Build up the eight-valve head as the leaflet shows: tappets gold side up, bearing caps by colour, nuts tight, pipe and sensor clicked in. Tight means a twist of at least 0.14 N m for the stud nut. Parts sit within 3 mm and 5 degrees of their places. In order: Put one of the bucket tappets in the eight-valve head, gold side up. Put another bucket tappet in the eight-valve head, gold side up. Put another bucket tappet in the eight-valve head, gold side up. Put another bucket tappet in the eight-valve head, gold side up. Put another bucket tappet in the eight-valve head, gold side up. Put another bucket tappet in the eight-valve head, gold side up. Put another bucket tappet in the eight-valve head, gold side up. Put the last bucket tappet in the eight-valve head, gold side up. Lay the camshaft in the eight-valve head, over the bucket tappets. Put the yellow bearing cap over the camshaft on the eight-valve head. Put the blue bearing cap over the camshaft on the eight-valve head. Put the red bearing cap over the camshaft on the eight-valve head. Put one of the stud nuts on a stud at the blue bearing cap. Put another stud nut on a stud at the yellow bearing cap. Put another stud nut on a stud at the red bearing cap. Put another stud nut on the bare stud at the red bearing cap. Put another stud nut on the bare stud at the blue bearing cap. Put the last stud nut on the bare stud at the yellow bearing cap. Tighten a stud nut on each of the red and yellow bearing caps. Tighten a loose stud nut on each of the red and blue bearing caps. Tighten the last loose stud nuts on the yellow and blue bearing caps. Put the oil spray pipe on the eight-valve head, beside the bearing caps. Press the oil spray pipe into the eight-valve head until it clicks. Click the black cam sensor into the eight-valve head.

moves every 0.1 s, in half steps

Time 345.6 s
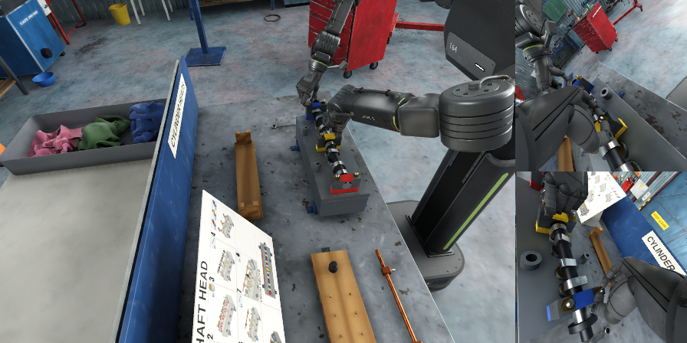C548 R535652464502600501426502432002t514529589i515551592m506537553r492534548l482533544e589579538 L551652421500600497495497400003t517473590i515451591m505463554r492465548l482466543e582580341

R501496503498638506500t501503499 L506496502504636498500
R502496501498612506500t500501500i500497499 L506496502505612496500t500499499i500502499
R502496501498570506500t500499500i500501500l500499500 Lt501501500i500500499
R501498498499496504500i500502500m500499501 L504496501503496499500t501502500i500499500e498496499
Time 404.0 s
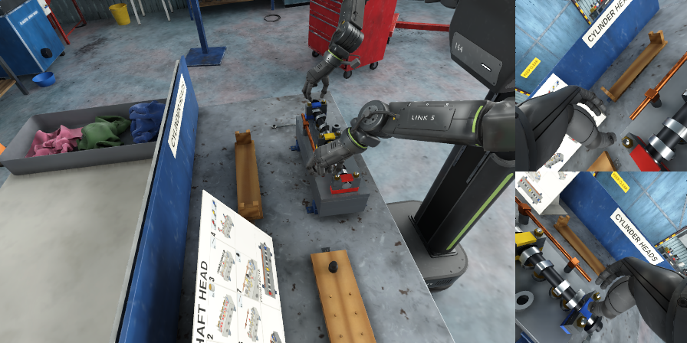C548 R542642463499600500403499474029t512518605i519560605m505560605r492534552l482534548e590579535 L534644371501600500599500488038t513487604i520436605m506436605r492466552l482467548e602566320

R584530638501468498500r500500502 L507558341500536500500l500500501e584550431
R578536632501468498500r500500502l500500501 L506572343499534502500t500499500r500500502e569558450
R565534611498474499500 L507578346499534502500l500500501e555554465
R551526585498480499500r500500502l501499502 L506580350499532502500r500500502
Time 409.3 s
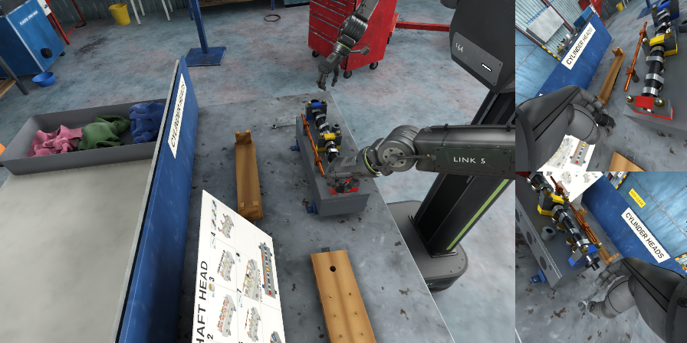C548 R556649488500600500410500455029t513518604i520560605m506560605r492534555l482533550e620578554 L541641360499600500583501445015t512475604i521447605m504447605r492465548l482466543e617569308

L533438659501520498500e443464539
L533462666501522498500r500499499l500499500
L536482669500522500500
L537498671500524500500
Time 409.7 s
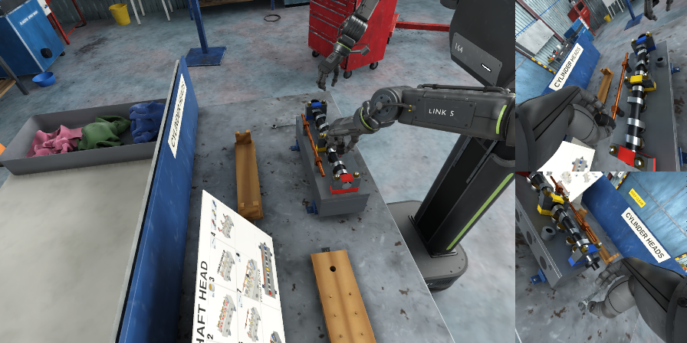C548 R556649488500600500410500455029t513518604i520560605m506560605r492534555l482533550e620578554 L546633389500600499575500434015t512475604i521447605m504447605r492464547l482465543e607564316

L537506671500522500500e406502591
L537510671503522499500e407508599
L535512670503522499500e411510611
L535512670503524499500
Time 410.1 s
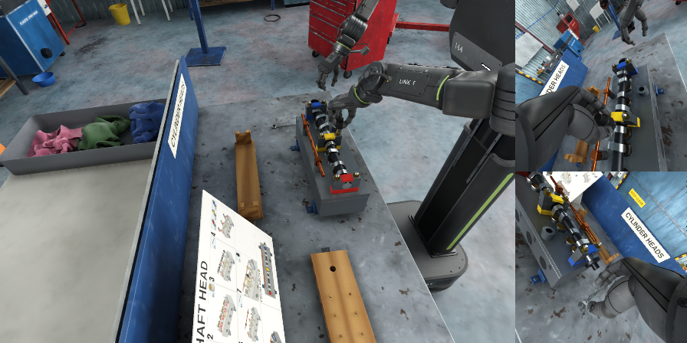C548 R556649488500600500410500455029t513518604i520560605m506560605r492534555l482533550e620577554 L551635417500600499567499426015t512475604i521447605m504447605r492464547l482465543e592565331

L534514665502522501500
L533522642502520501500
L527530614502516501500
L519544575
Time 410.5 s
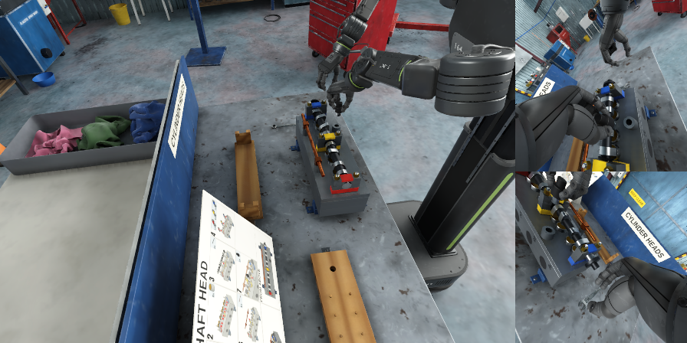C548 R556649489500600500410500455029t513518604i520560605m506560605r492534555l482533550e620578554 L555638438500600499559499419015t512475604i521447605m504447605r492464547l482465543e581569349

L512554544e483540544
L507558519
L504556505502502501500
L502544501i497514494m501513494
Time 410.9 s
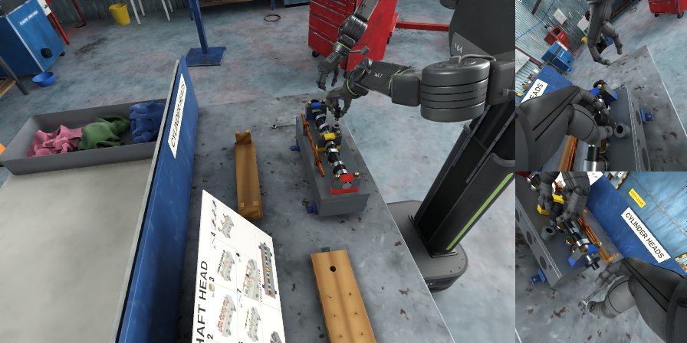C548 R556649488500600500410500455029t513518604i520560605m506560605r492534555l482533550e620578554 L556647444500600499557499418015t512475604i521447605m504447605r492464547l482465543e579575355

L501528498
L501516498
hold
hold
